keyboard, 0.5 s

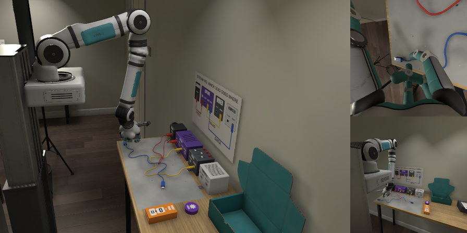R -198 676 1316, 6 83 55, -61 46 -64, 91, tips 0 -124 124, 16 -5 147, -12 -17 93, -9 13 147, -112 -36 129. Base. Camera 745, 2 37 93, 100 -5 0

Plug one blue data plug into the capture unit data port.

> a31 f12 s5 k2 q12 j1 x1
